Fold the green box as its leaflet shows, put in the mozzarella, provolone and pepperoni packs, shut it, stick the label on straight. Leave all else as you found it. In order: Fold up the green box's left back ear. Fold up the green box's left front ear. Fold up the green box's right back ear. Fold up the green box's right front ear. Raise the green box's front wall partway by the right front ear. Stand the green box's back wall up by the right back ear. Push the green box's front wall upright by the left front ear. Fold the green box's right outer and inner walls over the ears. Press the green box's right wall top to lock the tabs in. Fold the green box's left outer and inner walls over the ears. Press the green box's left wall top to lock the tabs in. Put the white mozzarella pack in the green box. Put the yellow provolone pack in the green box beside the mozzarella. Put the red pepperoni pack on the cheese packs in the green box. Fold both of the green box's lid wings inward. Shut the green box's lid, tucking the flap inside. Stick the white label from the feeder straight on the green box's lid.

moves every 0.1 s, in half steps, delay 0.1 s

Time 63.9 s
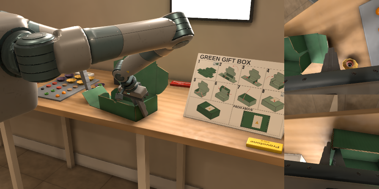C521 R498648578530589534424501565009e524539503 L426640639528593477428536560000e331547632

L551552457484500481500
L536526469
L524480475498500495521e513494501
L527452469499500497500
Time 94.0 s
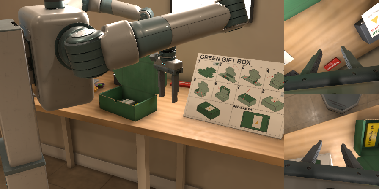C521 R526623559502600502440499580068e560524488 L513614656511599508447499585068e421528664

hold
hold
hold
hold
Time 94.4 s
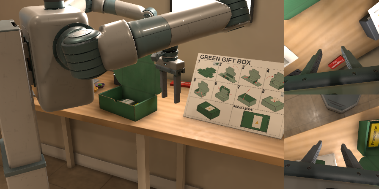C521 R525621557504600502441501581068e561524485 L514614655512599507448500585068e425528662

hold
L500496494
hold
hold
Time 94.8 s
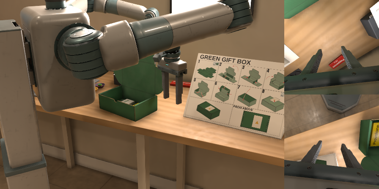C521 R528622556503600502441500581068e562524484 L517614654512599507448500586068e426528662

hold
hold
hold
hold
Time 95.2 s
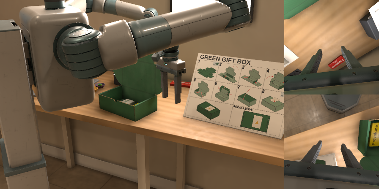C521 R527622557503600502441501581068e562524485 L516614654512599507448500585068e425528662

L526504521503524497503
L552512543504546495506
L576520563507566492500
L585522569507572492500
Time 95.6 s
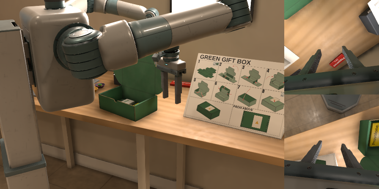C521 R527622556503600502441500581068e562524485 L519615657514599507457500590074e427529662

L588522572510576491500e564526488
L589520570511576489505e570530486
L588520572511576489500e574532481
L583524568511574489500
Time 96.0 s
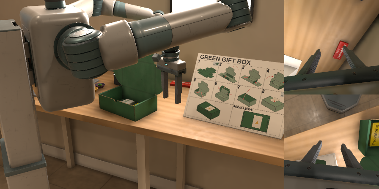C521 R527622557503600502441501581068e562524485 L533619668520598503496498600079e436533661

L570544557510560491500
L553564541507544492500
L529556524506526496500
L513534511
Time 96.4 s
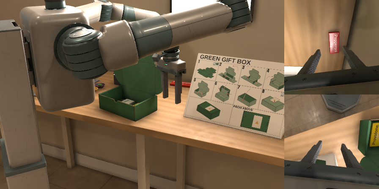C521 R527622556503600502441501581068e562524485 L545626678525597499531493595079e447541658

hold
hold
hold
hold
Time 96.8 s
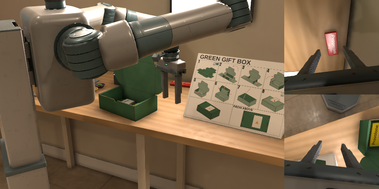C521 R527622556503600502441500581068e562524485 L547630680525597499536491593079e450544657

L507528498500500500496
L513556499
L518578498
L518580498500500500497e548552475
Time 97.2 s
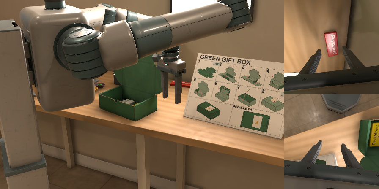C521 R527622556503600502441500581068e562524484 L548634680525597499536491593075e451546656

L518574498
L514564497501500498497
L510542497
L504522495501500498496
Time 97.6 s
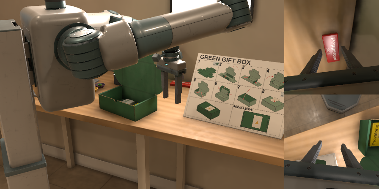C521 R527622556503600502441500581068e562524485 L551647681525597499536492593069e457554653

hold
L500500496500500500497
hold
L499496497500500500497
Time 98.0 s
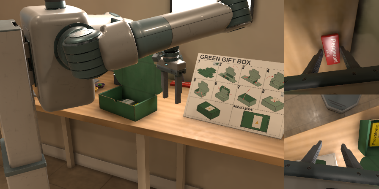C521 R527622556503600502441500581068e562524485 L551650680526597499536492593062e458556652

hold
L497496497500500500497
hold
L497496497500500500497
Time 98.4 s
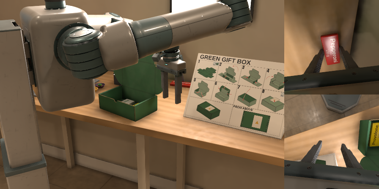C521 R527622556503600502441500581068e562524485 L552650680526597498536492593056e458556652

hold
L499496497500500500497
hold
L499496497500500500497
L499496497502500501497
L497496497502500501497
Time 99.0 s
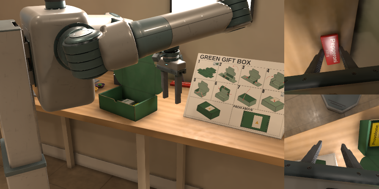C521 R527622556503600502441500581068e562524485 L552650681526597498536492593055e459556652

L498496495500500500497
L498496495500500500497
L499496497500500500497
L499496497501500498497
L499496497501500498497
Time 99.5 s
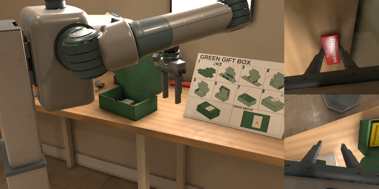C521 R527622556503600502441500581068e562524485 L551650680525597498536492593054e459556652

L497496497500500500497
R517496479 L497478497
R551490445 L499442497500500500497
R585486412 L499408497500500500497e491452507
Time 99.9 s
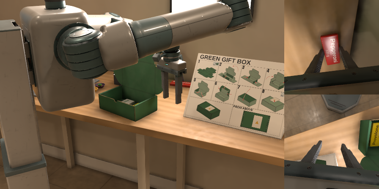C521 R528622555503600502441501581068e562524484 L551649681526597498536492593054e458556652

R603482392 L498386495502500501497e490440509
R609482383 L498378493502500501497e491438507
R609482383 L498378495500500500497e492442503
R611484384 L496400499500500500497e499454502
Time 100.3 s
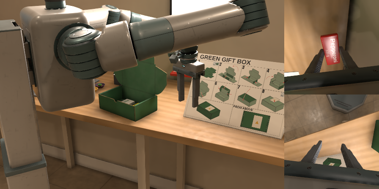C521 R544619539503600502441500581068e566523464 L552632680526597499536491593054e455547654

R610482386 L498436499500500500497
R593486403 L499468497500500500497
R559492435 L499488497500500500497
L499494497500500500497
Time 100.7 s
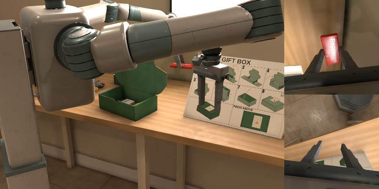C521 R561617522503600502441500581068e567523442 L551622680526597499536491593054e454540655

L498496499500500500497
L496498499500500500497
L497498497500500500497
L497496497500500500497
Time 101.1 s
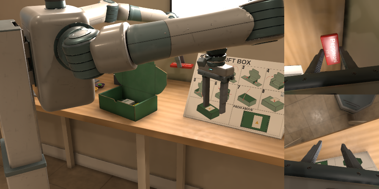C521 R563617520503600502441500581068e567523438 L551622681525597499536492593054e454540655

L499496497500500500497
L499496497501500498497 B497501504
L499496497501500498497 B487503514
L494496498501500498497 B472505529
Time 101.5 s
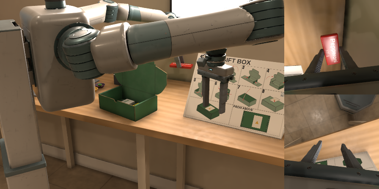C521 R563617521503600502441500580068e567523438 L550622681525597499536492593054e453540655

L487492499501500498497 B458506543
L484488498499500497497 B448507554
L489490496499500497497 B442508561
B440509563
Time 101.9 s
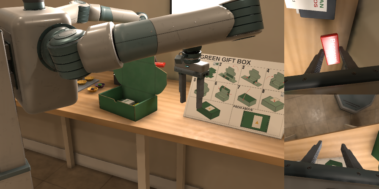C521 R539616534503600502430500572068e557523450 L505621691526597503523491597054e417540653

R504502500 B443508560
B450507553
L506498496501500503497 B460506543
L505498498501500503497 B473504530
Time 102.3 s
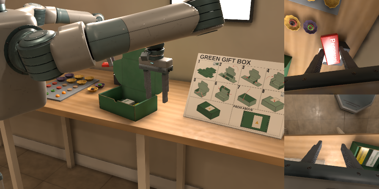C521 R508616546503600503419501559068e540523467 L448621694526596507506492599054e368541642

L504500500501500503497 B488502515
L506502500499500502497
L507502498499500502497
L501498498500500500497
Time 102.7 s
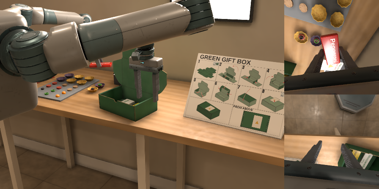C521 R502617548503600503417501556068e534523472 L436622694525597508502492600054e354541636

L491490495500500500497
L489488494501500498497
L493492495500500500497
L501498498500500500497
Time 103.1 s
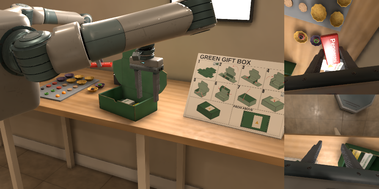C521 R502616548503600503417501555068e534523472 L435621694525597507502492600054e353540637

L503500497500500500497
L503498497500500500497
L500496496502500501497
L497494497502500501497
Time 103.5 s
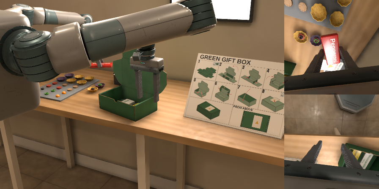C521 R502617548502600503417500556068e534523472 L436622694525597507502492600054e353541637

L497496497500500500497
L499496497500500500497
L502498479500496500500
L507502436500486500500
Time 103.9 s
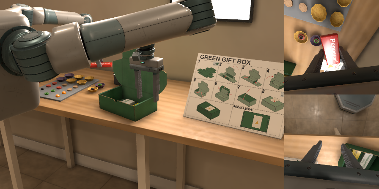C521 R502617548502600503417500556068e534523472 L436622694524597507502492600054e353541637

L509504392500476500497
L512506357498468499497
L513508342498466499497e470474499
L514510339496464499497e484472498
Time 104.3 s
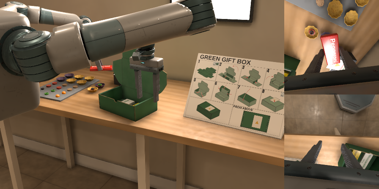C521 R502617548502600503417500555068e534523472 L437623679523597511489492599054e347538637

L514512339496464499497
L514512339496464499497
L517510337496464499497
L524506340496464499497
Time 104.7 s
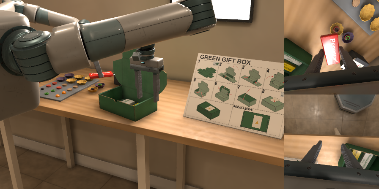C521 R502617548502600503417500556068e534523472 L440625653521597514470492595054e344534637

L536502345496462499497e574492496
L560496354498462499497e606490491
L579490365498462499497e628488484
L596482376498462499497e647490475
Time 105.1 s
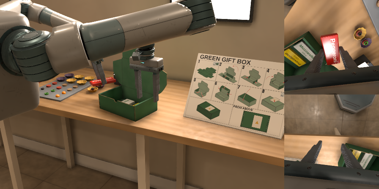C521 R502617548502600503417501556068e534523472 L447626629519597518451494587054e353532636

L607478382496462499497e653488464
L610478386496464499497
L609486394496466499497
L603510411498470499497
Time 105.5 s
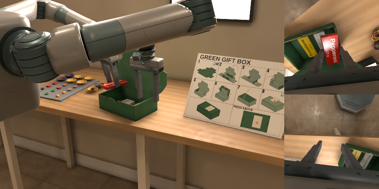C521 R502617548502600503417500556068e534523472 L464623611515597520434495575054e377530631

L587548435499476497497
L558592464499484497497e582564465
L530616488499492497497
L511608500
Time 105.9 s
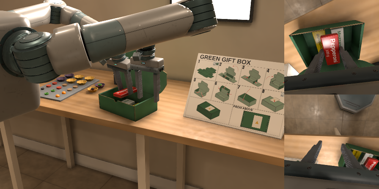C521 R503617548502600503417500555068e534523472 L477631601512597521424495565054e396535624

L499582502501500498514
L497546501
hold
hold
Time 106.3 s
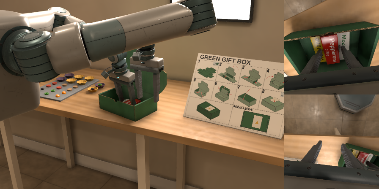C521 R502617548502600503417500555068e534523472 L478644601513597521424496565068e400545622

hold
hold
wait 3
L496498500
L495498502
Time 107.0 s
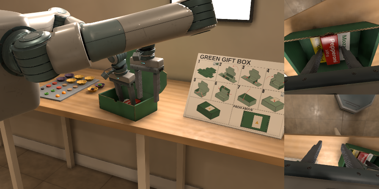C521 R502617548502600503417500556068e534523472 L478645601513597521424496565068e400545622

hold
hold
hold
R512476524498528506494 L495456496
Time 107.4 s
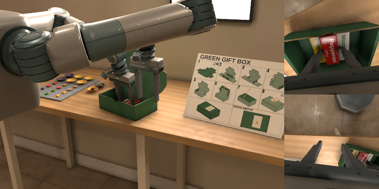C521 R502617548502600503417500556068e534523472 L478645601513597521424496565068e399545622

R526456549498554510487 L491414495e492446503
R538436568497576514500 L485378501e477422510
R542430576496584516494 L477370510500504500493e462420515
R543428578495588518500 L463378529500528494500e421430532
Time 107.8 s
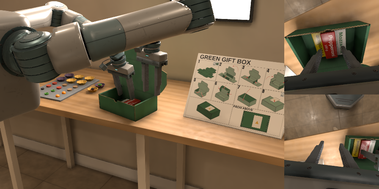C521 R507610555497600501436497577049e533522475 L477632601513597521424496565068e398538623

R543428578497588518493 L449392549499552487493e375446549
R542428580498588516500 L436408568498570482500e337468558
R542428580496588516494 L429420580497578480494e322482552
R542430580496588516500 L427428586497580480500
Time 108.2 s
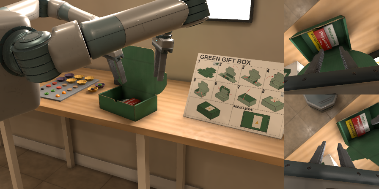C521 R514599568488599503480495598036e530519481 L469615609525596515444501583049e381528630

R544430577496588516493 L428432588497580480493
R543436572498584516500 L437436587499576480500
R541442567499582515500 L445440588499574480494
R527476557499576515500 L456446592499572480500e408542506
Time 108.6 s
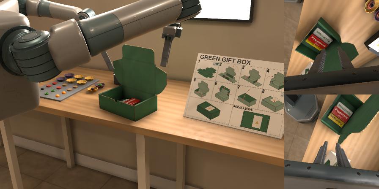C521 R521589581482598508528498596029e527516489 L458605623538592500485507599036e352528636

R510520547497574514500e487514534 L463450597499572480500e437568504
R499546532498560510500e493516523 L469454604500574478493e471586504
R497538518500538506500e498518516 L474458612500578478500e509582504
R498520506 L486482593498578478500
